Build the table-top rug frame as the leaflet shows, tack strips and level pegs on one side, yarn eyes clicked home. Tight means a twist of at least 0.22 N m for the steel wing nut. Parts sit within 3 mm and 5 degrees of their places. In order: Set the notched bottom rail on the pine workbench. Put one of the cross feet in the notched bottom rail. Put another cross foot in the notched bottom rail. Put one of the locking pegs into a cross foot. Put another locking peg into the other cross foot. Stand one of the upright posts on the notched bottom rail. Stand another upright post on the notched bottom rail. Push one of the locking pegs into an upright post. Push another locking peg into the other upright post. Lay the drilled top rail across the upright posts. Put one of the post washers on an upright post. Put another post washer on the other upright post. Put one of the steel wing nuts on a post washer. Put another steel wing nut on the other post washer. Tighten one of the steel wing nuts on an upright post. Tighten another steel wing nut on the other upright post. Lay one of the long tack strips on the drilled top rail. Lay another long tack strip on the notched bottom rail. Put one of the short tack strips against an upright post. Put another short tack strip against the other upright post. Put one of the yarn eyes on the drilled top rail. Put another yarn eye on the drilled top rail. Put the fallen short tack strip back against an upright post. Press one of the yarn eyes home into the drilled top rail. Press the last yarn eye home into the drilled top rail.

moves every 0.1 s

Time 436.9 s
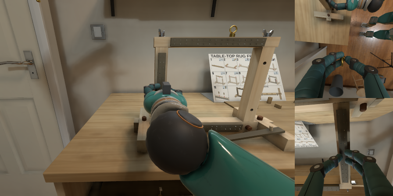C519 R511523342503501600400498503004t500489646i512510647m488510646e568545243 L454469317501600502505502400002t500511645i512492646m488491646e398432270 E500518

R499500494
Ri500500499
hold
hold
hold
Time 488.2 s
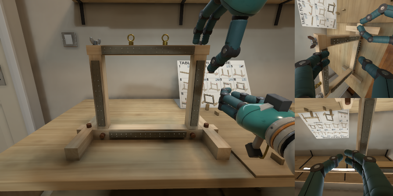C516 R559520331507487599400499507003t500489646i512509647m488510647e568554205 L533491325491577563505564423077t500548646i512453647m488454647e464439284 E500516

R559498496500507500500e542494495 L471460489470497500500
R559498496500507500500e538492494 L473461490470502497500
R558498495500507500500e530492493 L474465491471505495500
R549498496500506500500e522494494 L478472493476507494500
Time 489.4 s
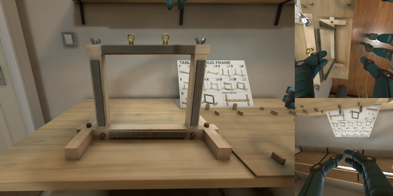C516 R596518328521486597402499521003t500489646i512509647m488510647e589550202 L517469318501600509499509400084t500551646i512450647m488450647e450433285 E500516

B538502501
B549502501
B554502501
B552502501
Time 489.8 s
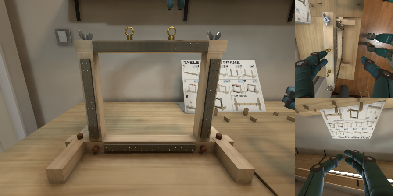C516 R596518328521487597402499521003t500489646i512509647m488510647e589549201 L517469318501600509499509400084t500551646i512450647m488450647e450433284 E500516

B543501501
B530501501
B514500500
hold
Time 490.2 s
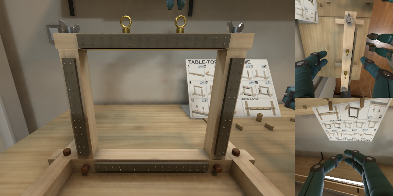C516 R596518328521487597402499521003t500489646i512509647m488510647e589549200 L517469318501600508499508400084t500551646i512450647m488450647e451433284 E500516

hold
hold
hold
hold
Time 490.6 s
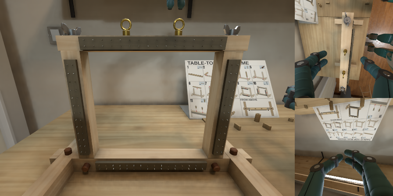C516 R596518328521487597402499521003t500489646i512509647m488510647e589549201 L517469318501600509499509400084t500551646i512450647m488450647e451433285 E500516

hold
hold
hold
hold
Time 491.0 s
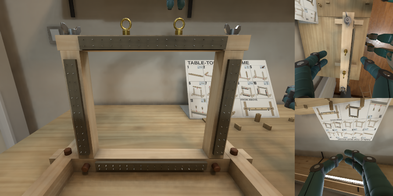C516 R596518328521487597402499521003t500489646i512509647m488510647e589549201 L517469318501600509499509400084t500551646i512450647m488450647e450433285 E500516

L500508500497500500500
L500516500493500500500
L500524500493501500500
L501527500496501500500
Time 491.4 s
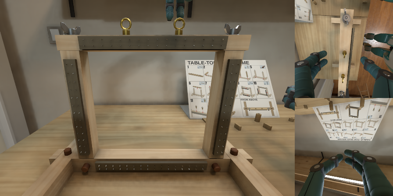C516 R596518328521487597402499521003t500489646i512509647m488510647e589549201 L517475318501600501499501400084t500551646i512450647m488450647e451437286 E500516

L501529499498500500500
L500528500
L500529500
L500528500
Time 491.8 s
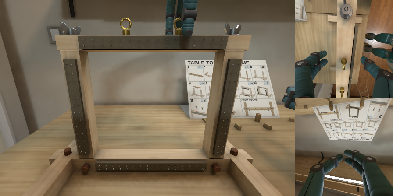C516 R596518328521487597402499521003t500489646i512509647m488510647e589549201 L517486318501600500499500400084t500551646i512450647m488450647e449444289 E500516

L500522500
L500514500e498504501
L500510500
L500508500
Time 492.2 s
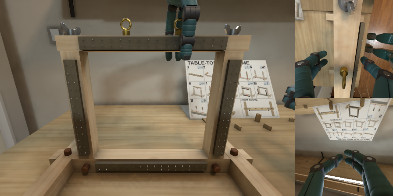C516 R596518328521486597402499521003t500489646i512509647m488510647e589550201 L517494318501600500499500400084t500551646i512450647m488450647e448448290 E500516

hold
hold
L500499500
hold
hold
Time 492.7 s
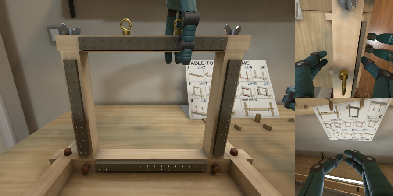C516 R596518328521487597402499521003t500489646i512509647m488510647e589550201 L517496318501600500499500400084t500551646i512450647m488450647e448448290 E500516

L500502500
L500503500
L500504500
L500504500
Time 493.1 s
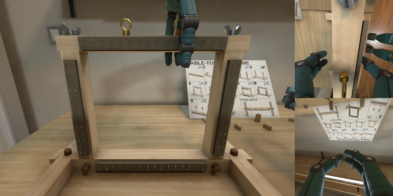C516 R596518328521487597402499521003t500489646i512509647m488510647e589550201 L517497318501600500499500400084t500551646i512450647m488450647e447449290 E500516

L500503500
L500502500
L500503500
L500503500
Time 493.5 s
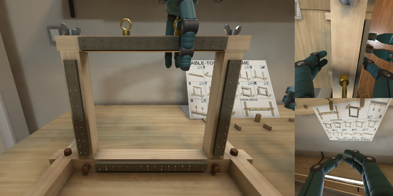C516 R596518328521487597402499521003t500489646i512509647m488510647e589550201 L517499318501600500499500400084t500551646i512450647m488450647e447450290 E500516

L500502500
L500502500
hold
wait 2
L500501500
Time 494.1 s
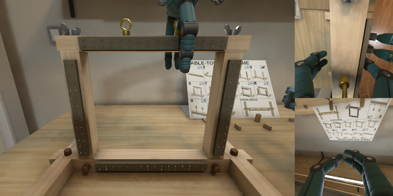C516 R596518328521487597402499521003t500489646i512509647m488510647e589550201 L517499318501600500499500400084t500551646i512450647m488450647e447450290 E500516

L500502500
L500502500
L500502500
L500502500
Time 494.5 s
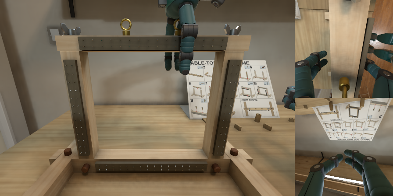C516 R596518328521487597402499521003t500489646i512509647m488510647e589550201 L517500318501600500499500400084t500551646i512450647m488450647e447451291 E500516

L500502500
hold
L500501500
hold
hold
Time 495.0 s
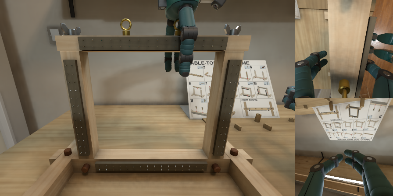C516 R596518328521487597402499521003t500489646i512509647m488510647e589550201 L517501318501600500499500400084t500551646i512450647m488450647e447451291 E500516

L500501500
hold
L500502500
L500502500
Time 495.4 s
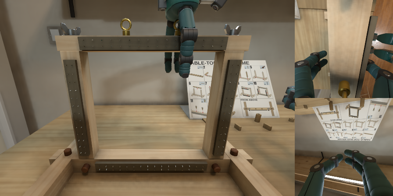C516 R596518328521487597402499521003t500489646i512509647m488510647e589550201 L517501318501600500499500400084t500551646i512450647m488450647e447451291 E500516

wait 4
L500501500
hold
hold
L500502500
hold
L500502500
L500503500
hold
hold
L499503500500498500500
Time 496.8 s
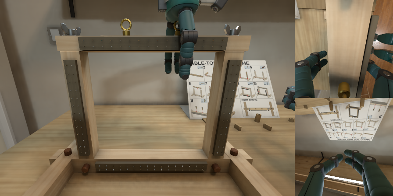C516 R596518328521487597402499521003t500489646i512509647m488510647e589550201 L517502318501600500499500400084t500551646i512450647m488450647e447452291 E500516

L499503500500496500500
L499503500500495500500
L500503500500495501500
hold
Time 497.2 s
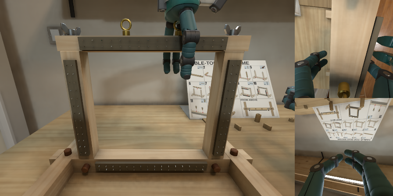C516 R596518328521487597402499521003t500489646i512509647m488510647e589550201 L517502318501600500505500400084t500551646i512450647m488450647e447452291 E500516

hold
L499504500
L499505500
L500506500
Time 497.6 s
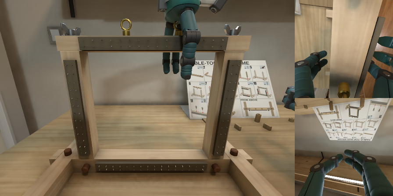C516 R596518328521487597402499521003t500489646i512509647m488510647e589550201 L517502318501600500506500400084t500551646i512450647m488450647e447452291 E500516

L500507500
L500508501
L499509501
L499509500
hold
